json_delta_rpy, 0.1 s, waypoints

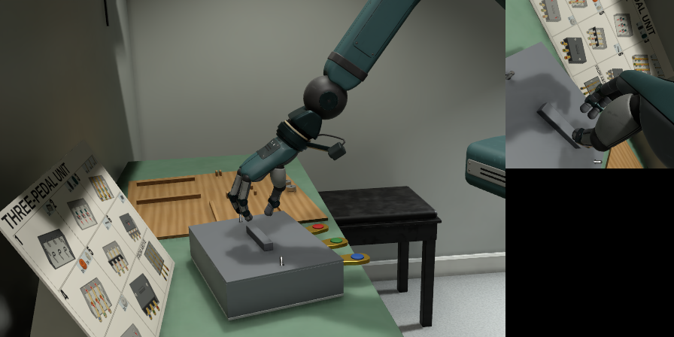R 216 573 913, 23 4 -97, -2 100 4, 26, tips 15 27 124, 23 67 125, 6 68 125. Base. Camera -713 863 1261, 92 -28 -27, -30 -95 -4

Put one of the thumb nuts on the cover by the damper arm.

{"arm": {"position": {"x": 0.2, "y": 0.2, "z": 2.3}, "rotation": {"roll": -0.1, "pitch": -0.1, "yaw": -0.1}, "grip": 0.26, "thumb": {"thumb_x": 0.0, "thumb_y": -0.8, "thumb_z": 0.0}, "index": {"index_x": 0.0, "index_y": 0.1, "index_z": 0.1}, "middle": {"middle_x": 0.0, "middle_y": -0.1, "middle_z": 0.0}}, "base": {"forward": -0.2, "left": 0.0, "turn_left": 0.0}}
